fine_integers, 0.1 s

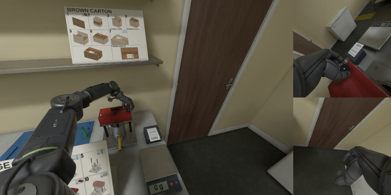R 494 -269 434, 0 0 -100, 100 0 0, 17, tips 14 19 90, 14 60 91, 5 37 63, -9 34 55, -18 33 50. L 567 450 252, 0 0 -100, -50 86 0, 20, tips 18 -23 104, 21 -56 105, 4 -55 104, -9 -36 47, -18 -35 43. Base. Head 30 31. Camera 133 46 714, 74 43 -52, 50 -87 0
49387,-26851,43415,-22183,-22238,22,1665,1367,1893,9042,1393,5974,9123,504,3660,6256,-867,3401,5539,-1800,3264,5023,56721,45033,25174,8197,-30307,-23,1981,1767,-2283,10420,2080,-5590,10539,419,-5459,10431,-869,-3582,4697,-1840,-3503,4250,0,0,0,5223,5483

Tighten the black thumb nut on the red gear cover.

49330,-26871,43431,-22181,-22238,-8,1643,1372,1876,9050,1387,5983,9127,504,3667,6294,-873,3411,5602,-1784,3264,5057,56615,44995,25270,8117,-30320,-45,654,1767,-2483,10420,2080,-5489,10539,419,-5359,10431,-899,-3523,4676,-1807,-3503,4241,-6,1,-1,5200,5488
